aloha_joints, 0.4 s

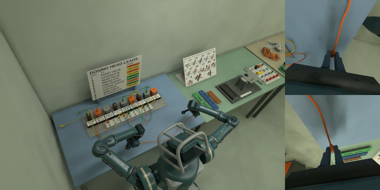R joints 113 82 -111 120 -107 105 -55, 361 -456 74, 0 -42 -91, 100 0 0, 13. L joints 110 33 -107 122 -80 101 -4, 347 178 74, -1 41 -91, -100 -2 0, 13. Torso joints 308. Base. Camera -211 456 1451, 53 -34 -77, -47 -88 7
[1.917, 0.577, -1.867, 2.135, -1.400, 1.762, -0.061, 0.12, 1.979, 1.427, -1.943, 2.088, -1.863, 1.831, -0.963, 0.12, 0.308, 0.000, 0.000, 0.000]

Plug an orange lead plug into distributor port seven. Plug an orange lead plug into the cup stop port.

[1.921, 0.628, -1.799, 2.128, -1.415, 1.689, -0.123, 0.09, 1.996, 1.401, -1.898, 2.027, -1.778, 1.812, -0.876, 0.10, 0.308, 0.000, 0.000, 0.000]
